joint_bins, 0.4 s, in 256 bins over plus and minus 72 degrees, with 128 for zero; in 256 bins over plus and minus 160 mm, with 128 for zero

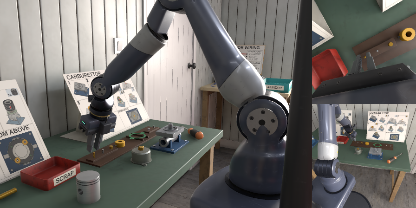R joints -16 41 91 -11 30 26, 563 123 51, 33 -1 -94, -2 -100 0, 17. Torso joints 480. Base. Camera -160 664 382, 63 -75 -21, -77 -64 0

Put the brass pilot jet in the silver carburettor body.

128 130 129 127 125 129 40 128 128 128 128
